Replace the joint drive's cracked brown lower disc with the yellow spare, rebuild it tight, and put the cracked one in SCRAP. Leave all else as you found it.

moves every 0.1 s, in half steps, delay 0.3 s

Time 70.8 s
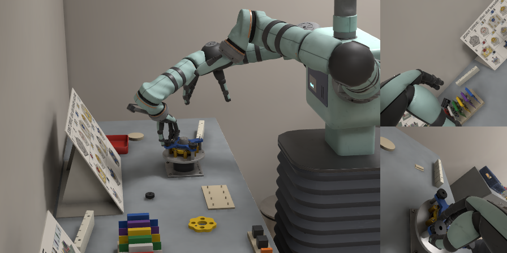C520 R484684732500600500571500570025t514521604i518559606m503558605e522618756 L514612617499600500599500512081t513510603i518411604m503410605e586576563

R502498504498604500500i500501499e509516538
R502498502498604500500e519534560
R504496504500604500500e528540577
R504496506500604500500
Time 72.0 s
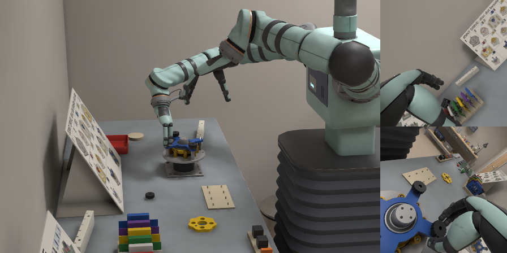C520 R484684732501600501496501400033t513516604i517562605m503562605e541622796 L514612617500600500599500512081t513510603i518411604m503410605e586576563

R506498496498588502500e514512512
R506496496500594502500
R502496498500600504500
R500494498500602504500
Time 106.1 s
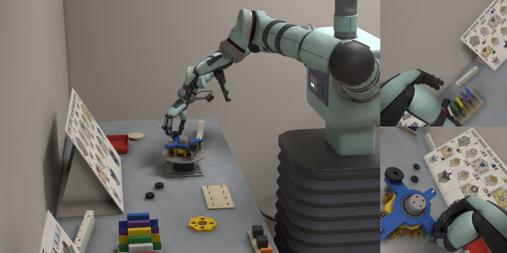C520 R490685753501600501435502424020t514524604i517556606m503556605e559616812 L514612617500600500599500512081t513510603i518411604m503410605e585576563

R500496500498394500500t497505498i500494498m500498499
R500496500500394500500t497507498i499493498
R500496498500394500500t499513496i499489497m500495498
R500496498502394500500t500523492i499483494m500492497
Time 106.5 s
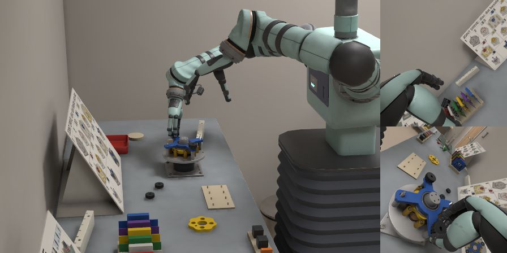C520 R490685753500600500496500400021t514522604i518556606m504556605e551624804 L514612617499600500599501512081t513510603i518411604m503410605e585576563

R500496498502394500500t502534485i499476490m501488495
R500494498502394500500t502534484i498475489
R500494496502394500500t502533485i500476490
R500496496502394500500t501530487i501477491
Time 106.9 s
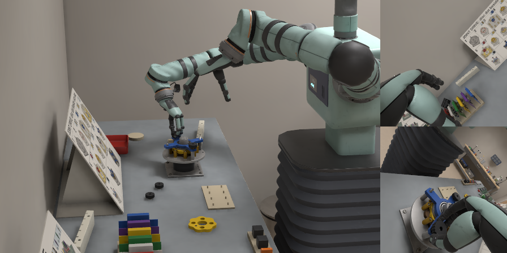C520 R490685753500600499576500434020t513523604i517555605m503555605e537626790 L514612618500600500599500512081t513510603i518411604m503410605e585576563

R500496496502394500500t500527489i499480493m500490497e473482455
R500494494502394502500t499522492i501483494m500492497e475468469
R502494494502394502500t498518494i502485496m500494498e484464482
R502496496502394500500t497513496i499489497m500495499e492474494
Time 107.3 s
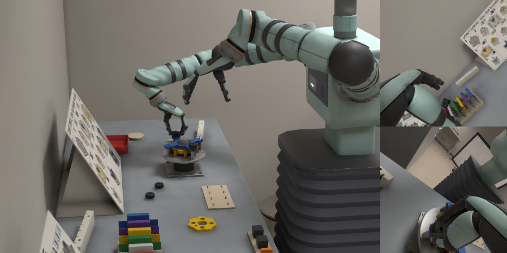C520 R490685753500600499600500498020t514523604i515555605m504555605e530624778 L514612618500600500599500512081t513510603i518411604m503410605e585576563

R502496496502418500500t497510498i499491498m501496499
R504496496500460500500t498507498i499492498m501497499e498494500
Rt498507498i499493498
R502496498t498507498
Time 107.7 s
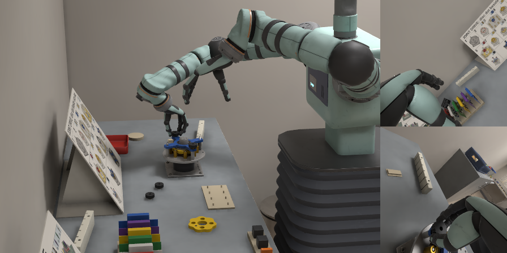C520 R490684753500600500573500569020t513523604i518556606m503556605e528618778 L514612617500600500599500512081t513510603i518411604m503410605e586576563

Rt498510497i499491497m500495498
R502496496500502500500t499505499i500495499m500498499
R502496496500506500500t501500500i501500500m500500501
R502496498500516500500t500499500i500501500m500501500
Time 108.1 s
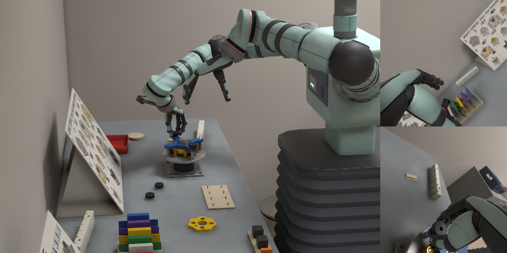C520 R490684753500600500565500576021t512522604i518556606m504556605e528617778 L514612618500600500599500512081t513510603i518411604m503410605e586576563

R502496498500532500500t500498500i500501500m500501500
R502496498500556500500t500498500i499502500m500502500
R502496500500582500500t500497500i499502500m500503500
R502496500500598500500t500496500i499505499m500504499
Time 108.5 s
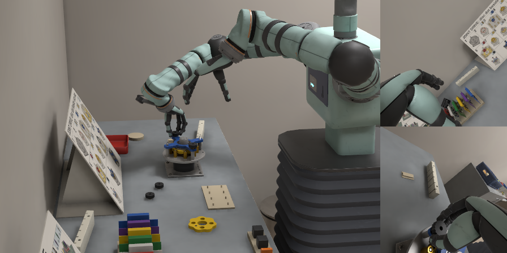C520 R490684753500600500575500566025t513521604i519558606m504558606e528617777 L514612617500600500599500512081t513510603i518411604m503410605e586576563

R502496502500604500500
R502498502500604500500i500502499
R504498502500604500500
R504498504500604500500i500499500e537518561
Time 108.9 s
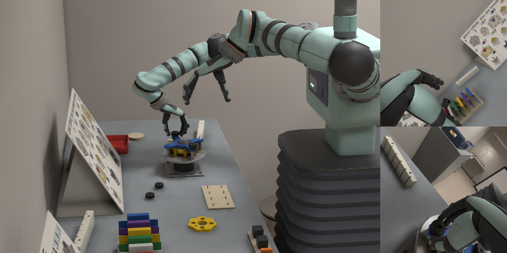C520 R490684752500600500600500502032t513517604i518563605m504562605e528616777 L514612617500600500599500512081t513510603i518411604m503410605e586576563

R502496504498604500500
R502496504498604502500
R504496502498604502500
R504496500498604502500
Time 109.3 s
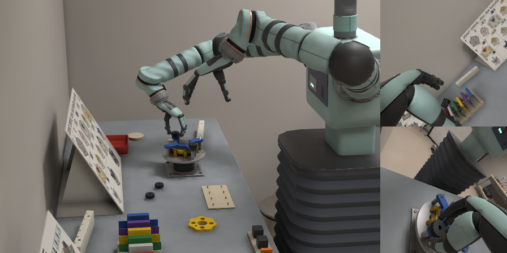C520 R490684753501600501571500429033t513517604i518563605m504562605e535618790 L514612617500600500599500512081t513510603i518411604m503410605e586576563

R504496500498604502500
R504496502498604502500
R504498502500604502500
R504498500500596502500
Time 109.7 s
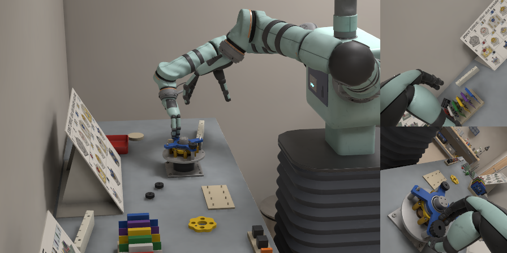C520 R490684753500600501498501400033t513517604i518562605m504562605e548614805 L514612618500600500599500512081t513510603i518411604m503410605e586576563

R504496498498578502500
R506496496498566502500
R506496494500566500500e512518508
R504496496500578500500
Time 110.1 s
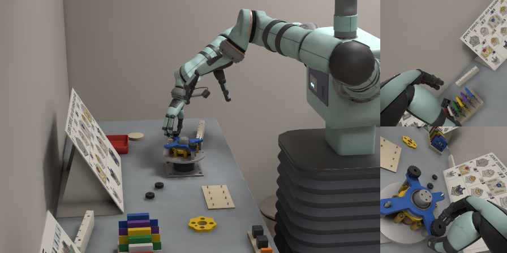C520 R490685753501600501433501426033t513517604i518562605m504562605e554605810 L514612618500600500599500512081t513510603i518411604m503410605e585576563

R502496500500590502500
R500494500500598504500
R500496498500604502500
R502498498502606502500
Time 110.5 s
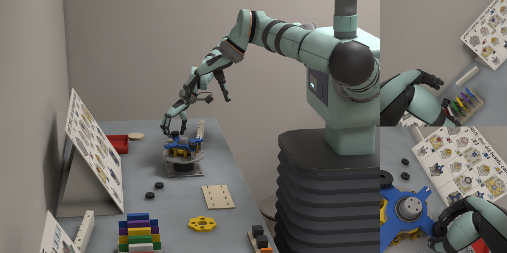C520 R490685753502600500403502475033t513517604i518562605m504562605e556610811 L514612618500600500599500512081t513510603i518411604m503410605e585576563

R502496498504598500500
R502496498504560500500
R504496498502520500500
R504496500502504500500
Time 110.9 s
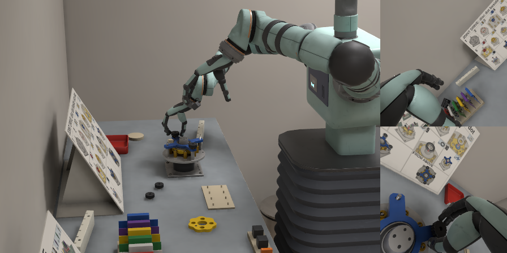C520 R490684753500600499413501549033t513517604i518562605m504562605e548619803 L514612617500600500599500512081t513510603i518411604m503410605e585576563

hold
hold
Rt500502500i500498500m500498500
R502498500500498500500t500505500i500496500m500496500
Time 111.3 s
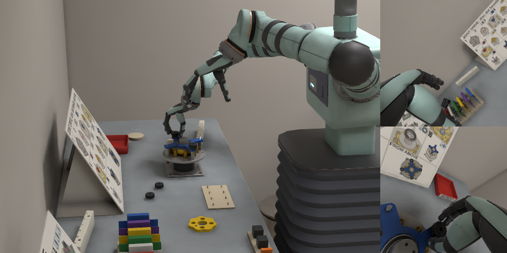C520 R490684752500600500418500557033t513517604i518562605m504562605e546620802 L514612617499600500599500512081t513510603i518411604m503410605e586576563

R502498500500494500500i500496500
R502498502500490500500t500504500i500496500m500496500
R502496502500476500500t500499500i499500500m500501500
R504496500500458500500t501513497i499492498m500497499
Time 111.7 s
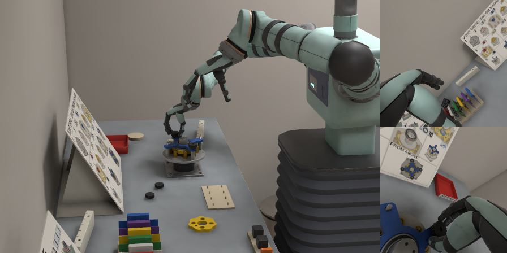C520 R490684752500600500417500556026t513520604i518559605m504559605e546620802 L514612617500600500599500512081t513510603i518411604m503410605e585576563

R504498502498430500500t503533485i499479492m500490496
R502498502498406500500t507546470i499468484m500483493
R502496502500396500500t506546468i499467482m500484493
R500496502500396500500t505545470m501483493e520452520
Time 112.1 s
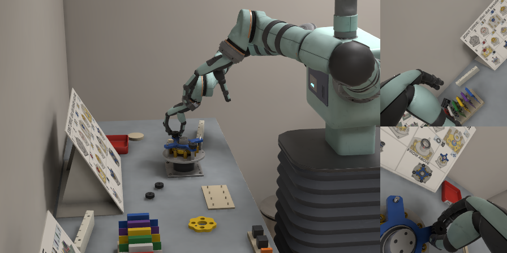C520 R490684752501600500403501526020t514524604i517557605m504557604e552618807 L514612617500600500599500512081t513510603i518411604m503410605e586576563

R500496502498410500500t504540475i498470485m502485494
R498496502498424500500t503536480i498475489m502487496e490456496
R498496502498432500500t501531485i498479492m502490496
R496496502500432502500t499524490i498484495m501492498e492510494
